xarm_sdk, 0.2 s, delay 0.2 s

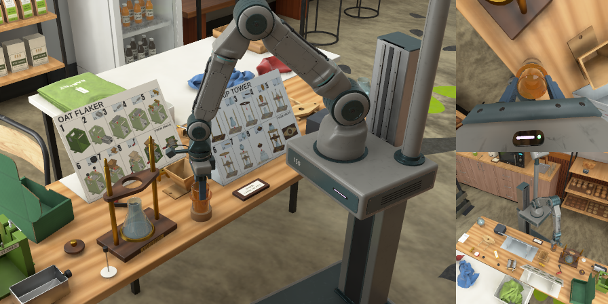R 448 -186 99, 1 0 -100, -31 -95 0, 55. Base. Camera 1141 1081 1119, -45 -72 -52, -85 53 0
arm.set_servo_cartesian([448.3, -186.1, 98.6, -179.8, -0.6, -17.9])
arm.set_gripper_position(425)
base.move(0.0, 0.0, 0.0)

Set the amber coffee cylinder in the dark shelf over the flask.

arm.set_servo_cartesian([448.1, -185.9, 125.9, -179.8, -0.6, -17.9])
arm.set_gripper_position(347)
